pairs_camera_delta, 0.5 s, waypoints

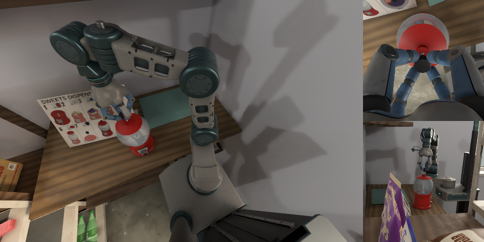R -238 -29 493, -1 56 83, 76 54 -36, 25, tips 0 -23 157, 21 0 157, 0 21 157, -23 0 157. Base. Camera 705, 0 -56 -83

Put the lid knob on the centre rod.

position x=+0 y=+7 z=+11 rotation rx=+0.0 ry=-0.1 rz=+0.0 grip=-15 thumb thumb_x=+0 thumb_y=+13 thumb_z=-6 index index_x=-18 index_y=+1 index_z=-9 middle middle_x=+2 middle_y=-22 middle_z=-12 ring ring_x=+20 ring_y=+1 ring_z=-10 | base forward=+0 left=+0 turn_left=+0.0
